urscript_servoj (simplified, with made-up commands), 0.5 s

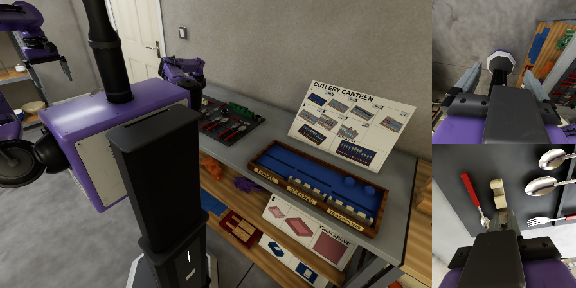R joints 94 20 -71 55 102 -91 134, 462 -672 902, 0 0 -100, -2 100 0, 17. L joints 146 2 41 71 8 -101 69, 523 38 1182, 0 0 -100, 0 -100 0, 94. Torso joints 757. Base. Camera -465 210 1486, 52 -60 -60, -74 -67 3
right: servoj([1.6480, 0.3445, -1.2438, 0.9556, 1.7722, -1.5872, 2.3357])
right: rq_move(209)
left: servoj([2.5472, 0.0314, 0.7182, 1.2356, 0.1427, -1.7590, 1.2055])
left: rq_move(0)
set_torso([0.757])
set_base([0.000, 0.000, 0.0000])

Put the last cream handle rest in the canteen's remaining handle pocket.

right: servoj([1.7692, 0.2163, -1.3502, 1.3125, 1.7954, -1.6281, 2.1272])
right: rq_move(255)
left: servoj([2.5479, 0.0310, 0.7184, 1.2364, 0.1425, -1.7584, 1.2059])
set_base([0.000, 0.000, -0.0002])
